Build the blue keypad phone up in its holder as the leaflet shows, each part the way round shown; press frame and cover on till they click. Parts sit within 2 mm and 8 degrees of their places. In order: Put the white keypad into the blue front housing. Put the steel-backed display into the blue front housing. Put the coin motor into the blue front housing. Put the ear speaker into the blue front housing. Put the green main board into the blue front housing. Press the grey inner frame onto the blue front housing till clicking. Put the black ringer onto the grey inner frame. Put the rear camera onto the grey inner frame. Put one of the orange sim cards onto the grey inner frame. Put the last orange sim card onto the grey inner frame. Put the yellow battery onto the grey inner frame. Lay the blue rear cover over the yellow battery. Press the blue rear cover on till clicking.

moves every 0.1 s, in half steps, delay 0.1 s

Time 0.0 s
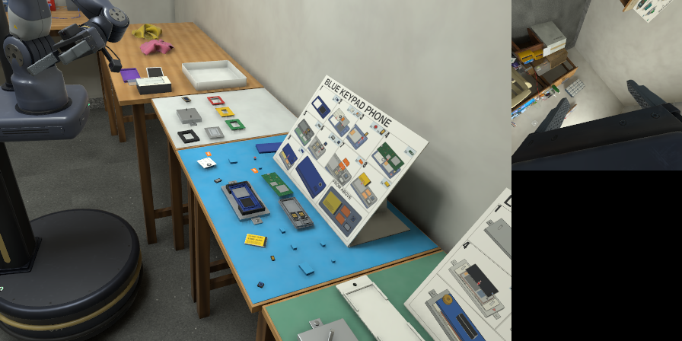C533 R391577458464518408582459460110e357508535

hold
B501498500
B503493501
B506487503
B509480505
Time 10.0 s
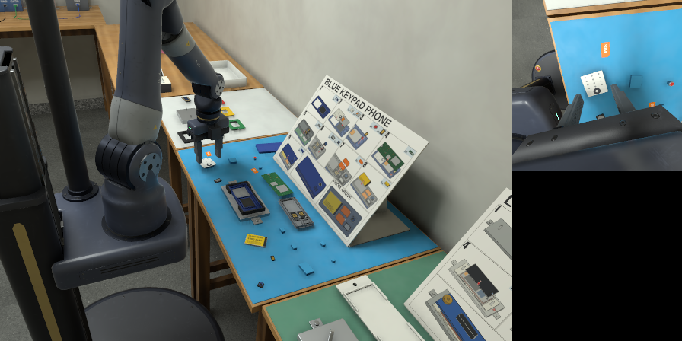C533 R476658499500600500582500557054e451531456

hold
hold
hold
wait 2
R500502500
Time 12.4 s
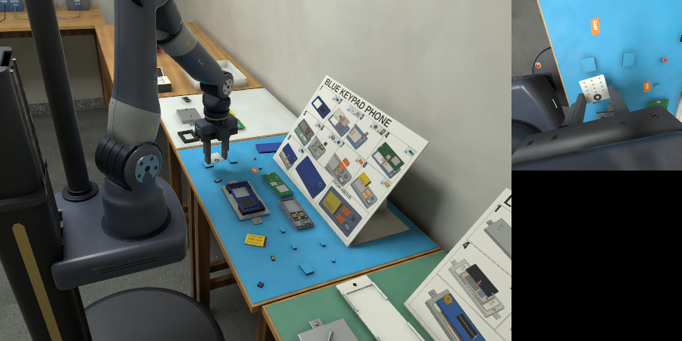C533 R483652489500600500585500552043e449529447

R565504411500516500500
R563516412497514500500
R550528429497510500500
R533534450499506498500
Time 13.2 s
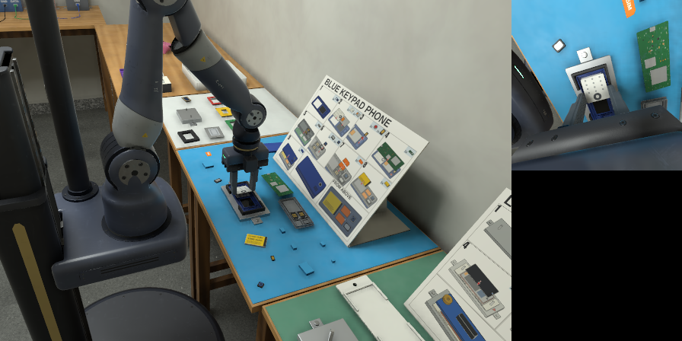C533 R502658463500600501592500539043e458531444

hold
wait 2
R500502500
R497504500
R497504500
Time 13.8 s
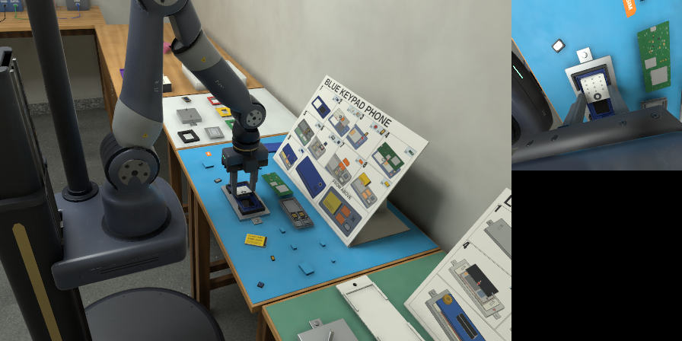C533 R502659463500600500592500539043e459531444

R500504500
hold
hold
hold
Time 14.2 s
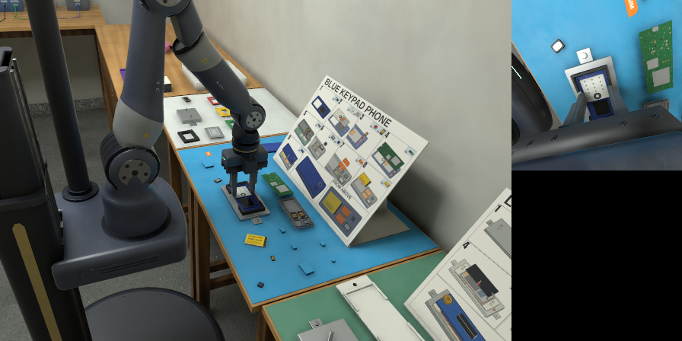C533 R501659463500600500592500539041e460531444

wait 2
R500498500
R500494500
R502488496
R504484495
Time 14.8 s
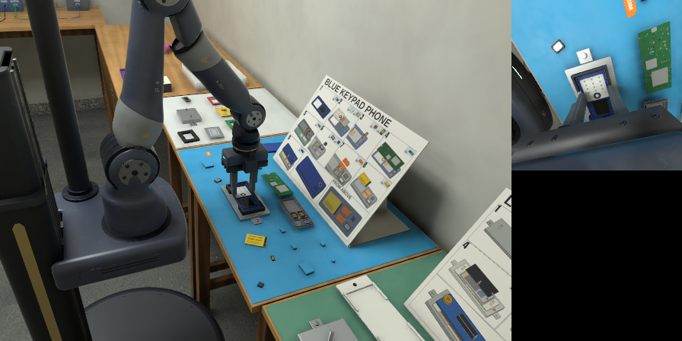C533 R502659464500600500592500539041e459531444

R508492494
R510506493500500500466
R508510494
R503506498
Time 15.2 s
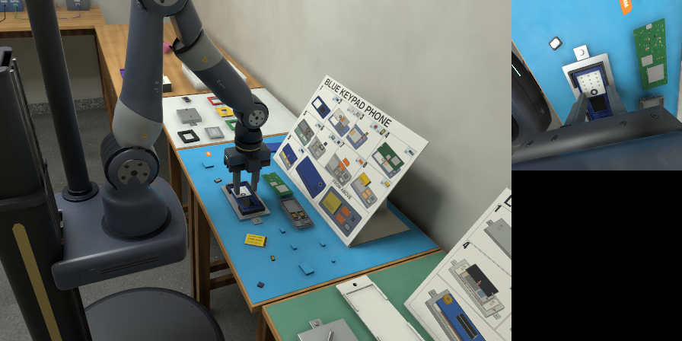C533 R503658462500600500592500539034e459531443

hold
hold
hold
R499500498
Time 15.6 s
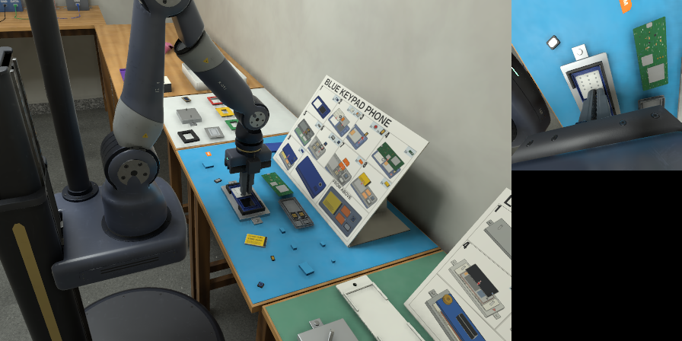C533 R504659462500600500592500539005e460531444

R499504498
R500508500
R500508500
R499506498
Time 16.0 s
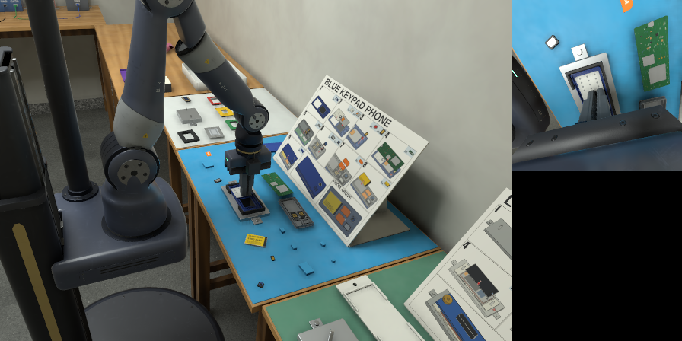C533 R504660462500600500592500539005e461531444

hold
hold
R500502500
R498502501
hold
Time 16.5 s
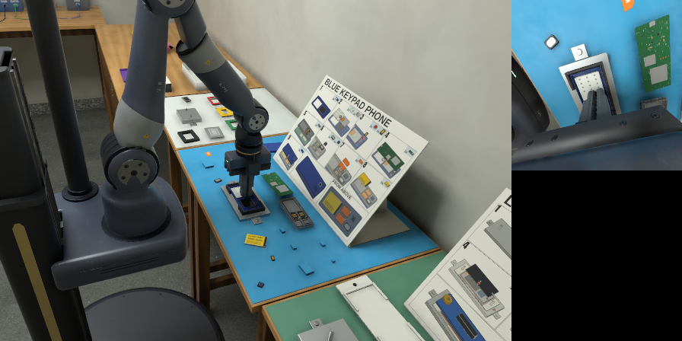C533 R504660462500600500592500539005e461531444

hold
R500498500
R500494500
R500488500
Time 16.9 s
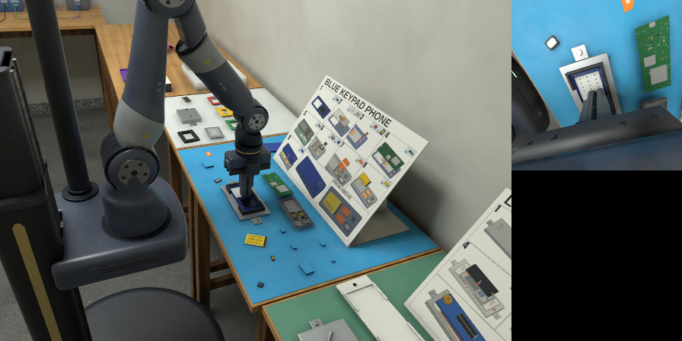C533 R503660463500600500592500539005e461531444

R500486500500500500540
R500488500500500500540
R500492500500500500540
R499496498500500500540
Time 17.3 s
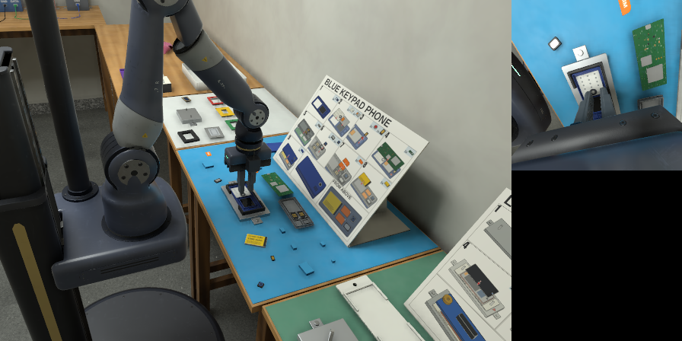C533 R503657463500600500592500539020e459531443

hold
hold
hold
hold
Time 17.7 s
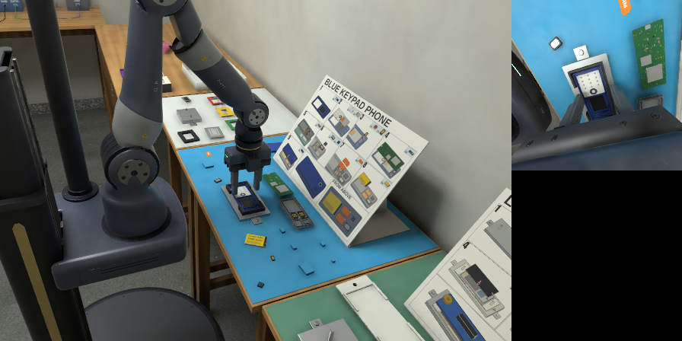C533 R503657463500600500592500539055e458531443

hold
hold
hold
R498500501
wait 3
R498500497500500500460
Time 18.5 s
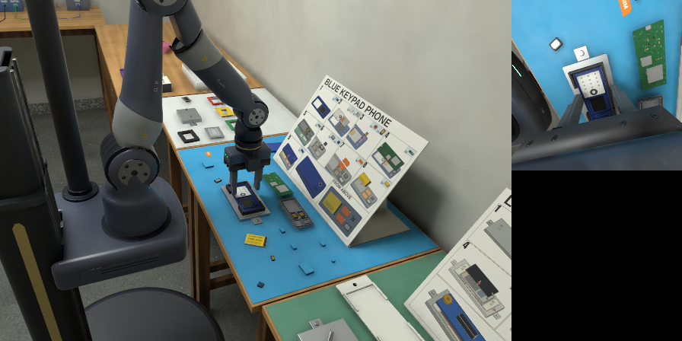C533 R503657463500600500592500539055e458531443

R494502495500500500460
R493502493500500500460
R493502493
R493502493
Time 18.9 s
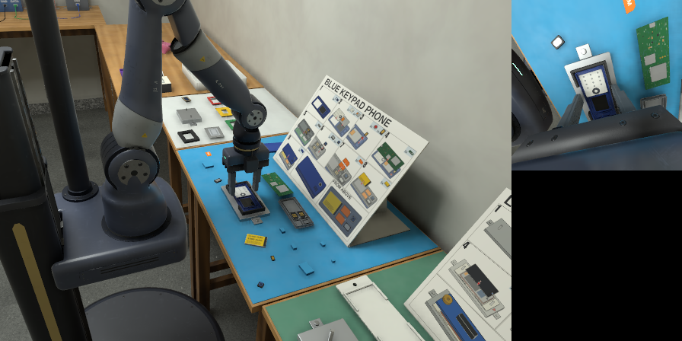C533 R502658462500600500592500539055e458530443

R493502493
R497502495500500500460
R498502497
R499504498
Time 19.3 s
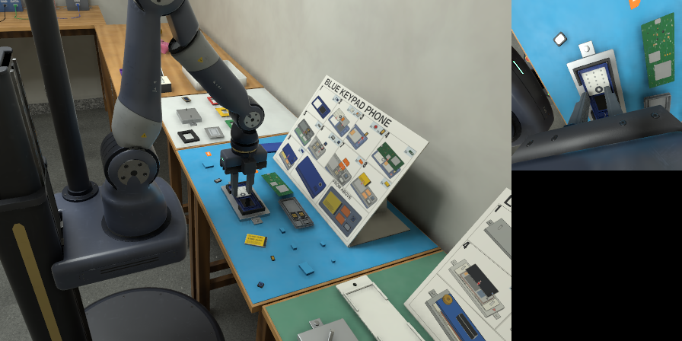C533 R501658461500600500592500539025e457530443

R497506500
R499508498
R499506498
R500504500
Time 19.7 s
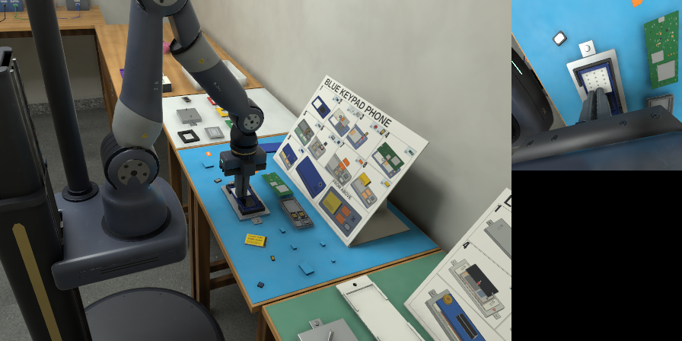C533 R501660461500600500592500539005e459531443

R500504500
hold
hold
R500502500
R498502501
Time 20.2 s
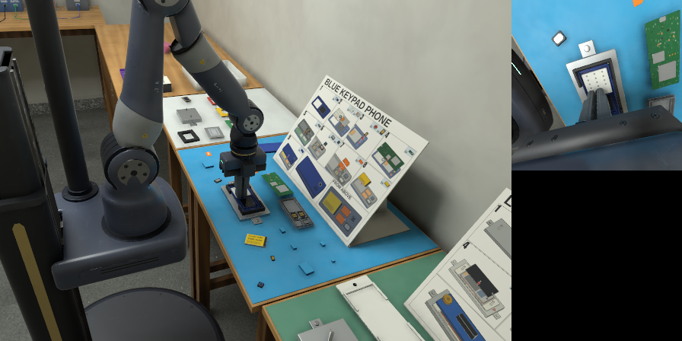C533 R500660461500600500592500539005e459531443

R500502503
hold
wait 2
R500498500
R500494500
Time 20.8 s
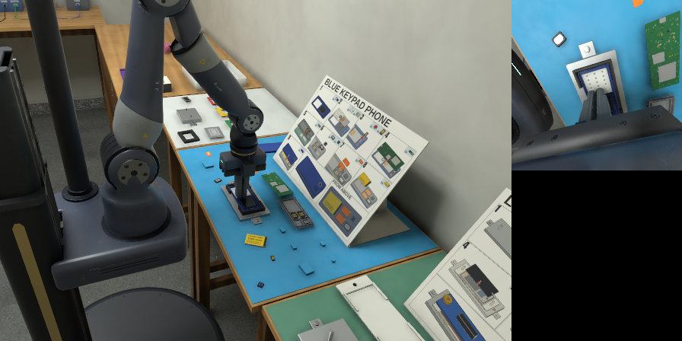C533 R500660461500600500592500539005e459531444

R500488500
R500486500500500500540
R506488501500500500540
R509490503500500500540
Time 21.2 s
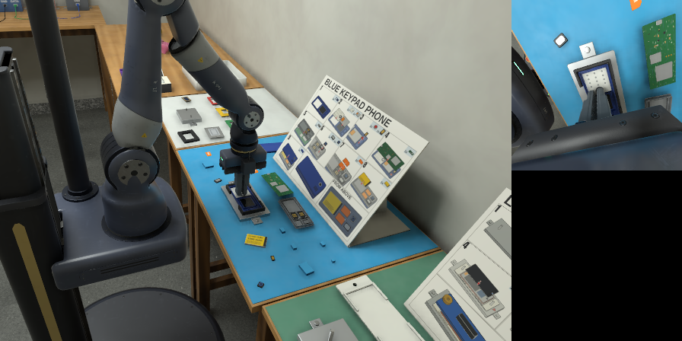C533 R500658461500600500592500539006e457530443

R509494503500500500537
hold
hold
hold
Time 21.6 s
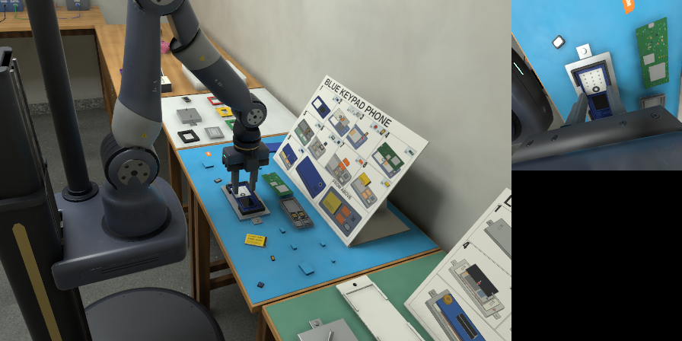C533 R502657462500600500592500539042e457530443

hold
R499494498
R500488503
R503470522502510499500
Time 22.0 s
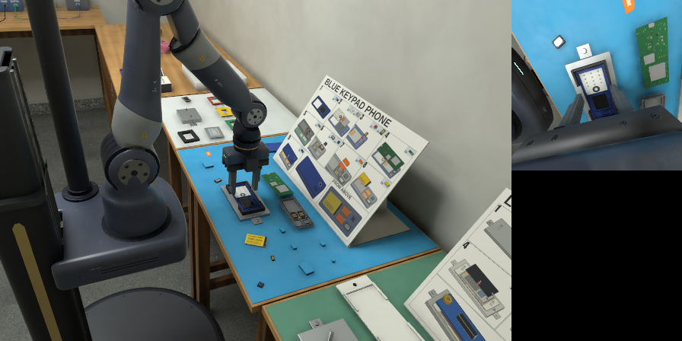C533 R502657462500600500592500539052e457530443

R509454548500522497500
R516454579502542496500
R523464603504562495500
R528474617505572497500
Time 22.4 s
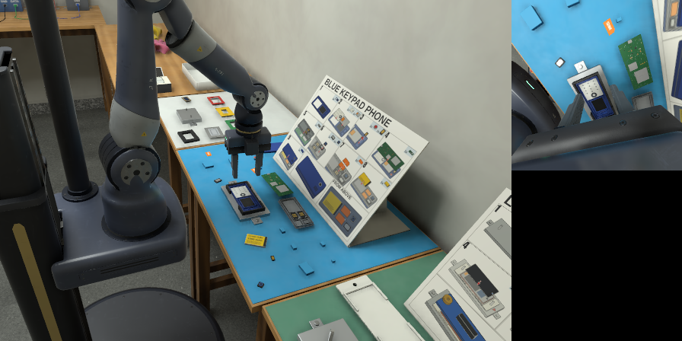C533 R504648472502600500598498522052e453529443

R531482618505576497500
R536486619507580495500
R539490616508580494500
R544494613509578496500
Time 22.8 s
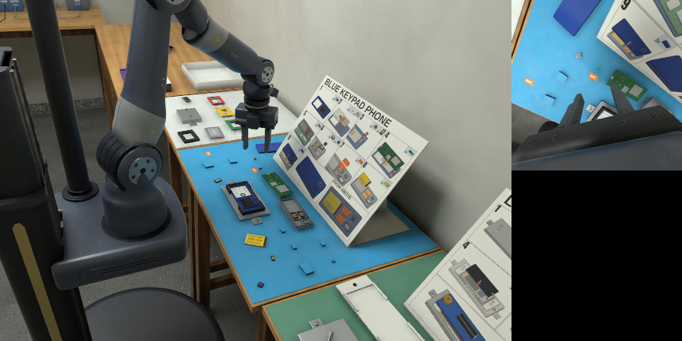C533 R511643498506600501593495465052e459532454

R549496612511578495500
R553498612511574495500
R559502605512568496500
R568506601510556498500
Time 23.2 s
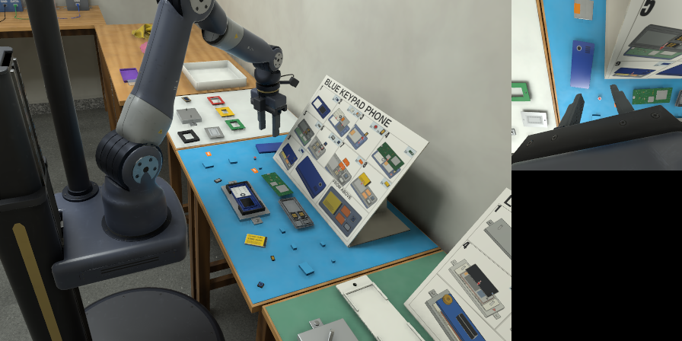C533 R522642523511599503558496419052e468540468

R576510596508540497500
R587516583504522499500
R595522566
R589530540502500499500
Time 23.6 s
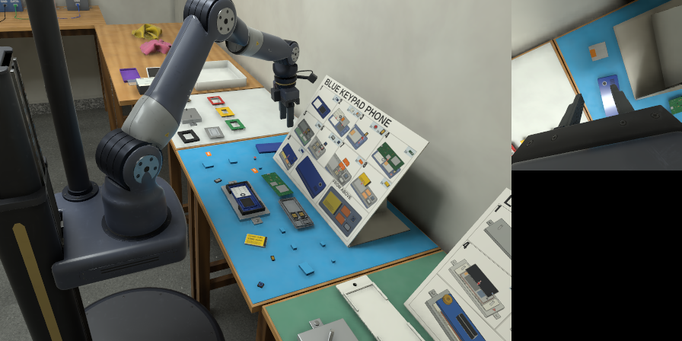C533 R538644544513599503530499405052e480554483

R574534519
R541524503
R516512499
R505502497
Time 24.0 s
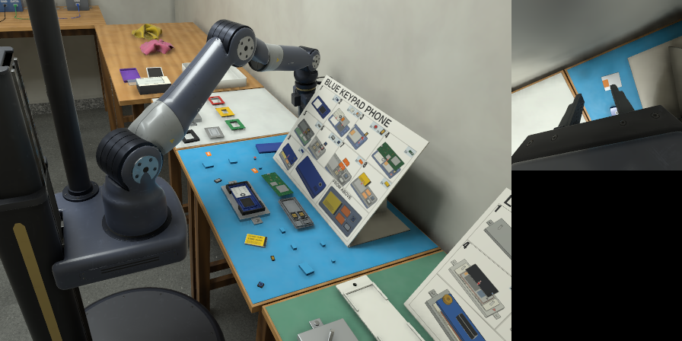C533 R553651551513599504530500405052e490568490

hold
R500500497
hold
hold
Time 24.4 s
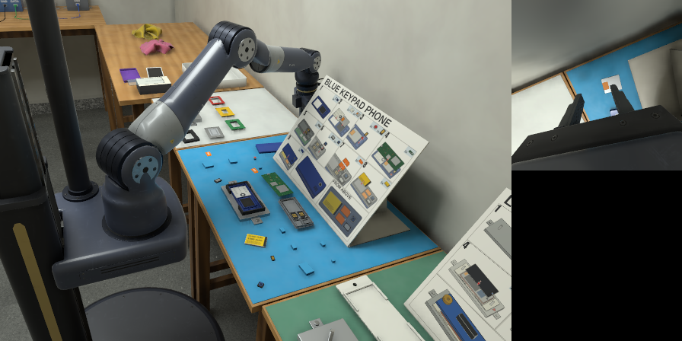C533 R554651550513599504530500405052e491569490

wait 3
R498496497
R498494497
hold
hold
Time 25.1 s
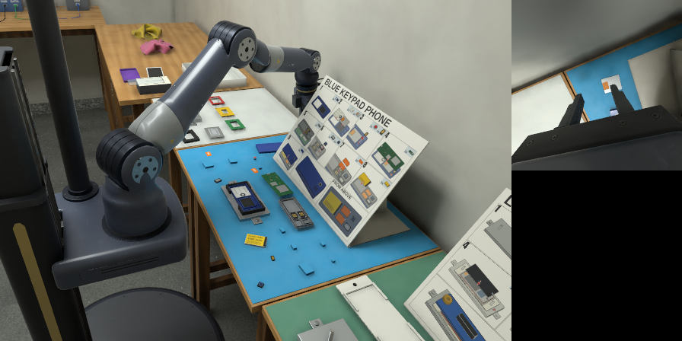C533 R554651550513599504530500405052e491569490

hold
R497498495
R493498490
R487494485
R482494481
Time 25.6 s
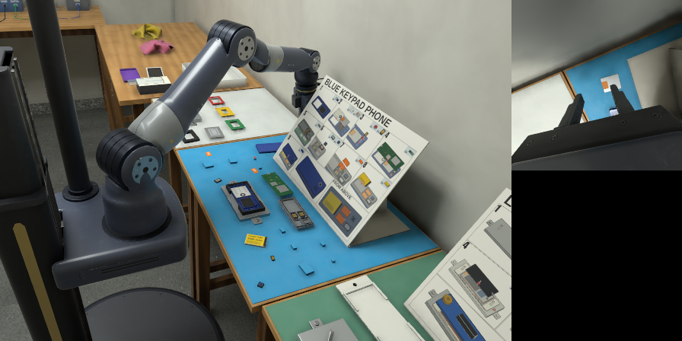C533 R553651550514599504530500405052e490568489

R485496486
R492498491
hold
hold
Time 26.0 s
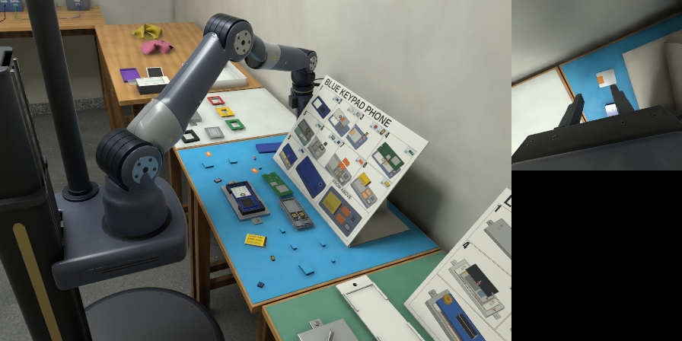C533 R551651547514599504530500405052e488564488

R500498497
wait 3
R500500497
R501502494
R506510488
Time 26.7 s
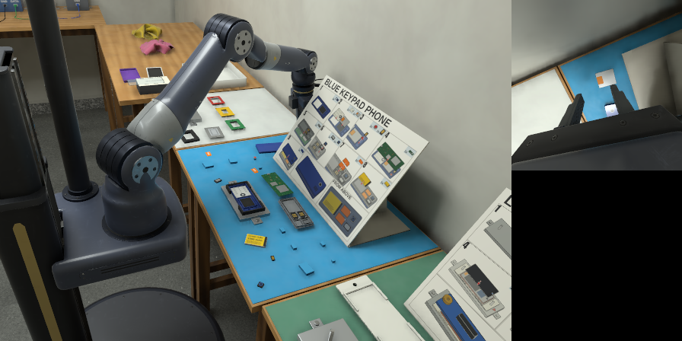C533 R551651547513599504530500405052e488564488

R513520481
R516532477
R516538477
R510538483
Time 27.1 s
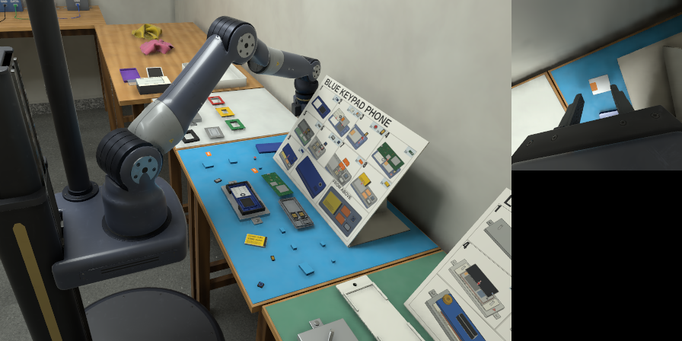C533 R554657543513599504530500405052e490565487

R504532492
R500520497
R498508497
hold
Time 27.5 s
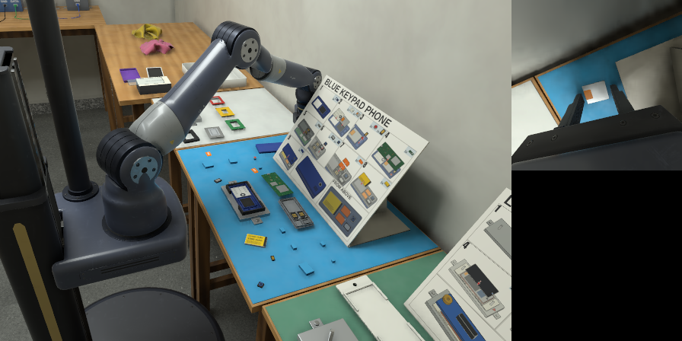C533 R555663542513599504530500405052e493568487

R499500498
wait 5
R499498498500500500489
hold
hold
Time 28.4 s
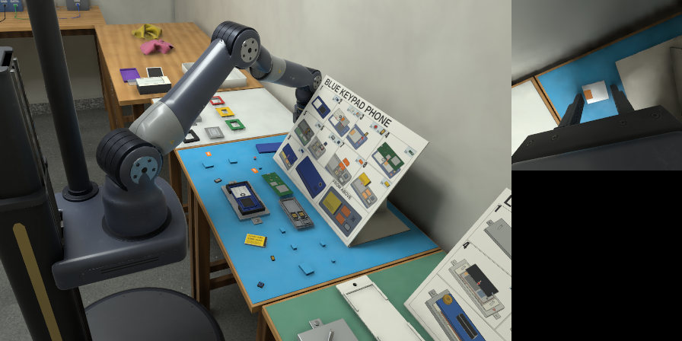C533 R555663542513599504530500405049e493568487

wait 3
R499496498
R499494498500500500505
R499492498
hold
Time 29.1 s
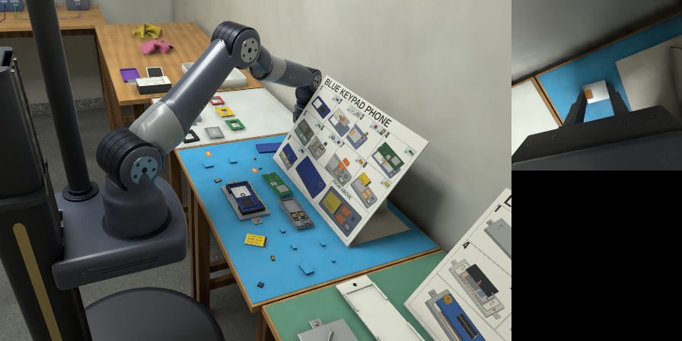C533 R555663542513599504530500405042e493568487

hold
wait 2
R504500499
R507502500
R506502498
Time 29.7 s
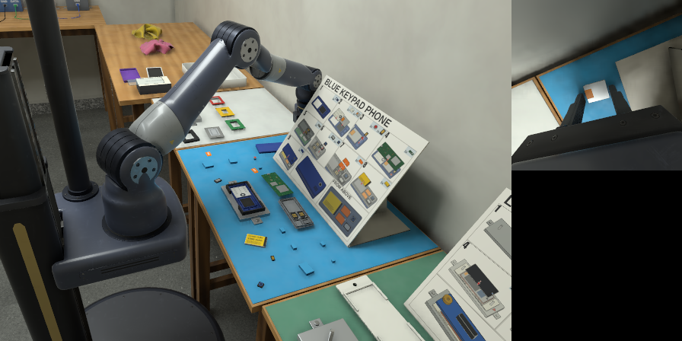C533 R555662542513599504530500405047e493568487

R502502499500500500493
hold
hold
hold
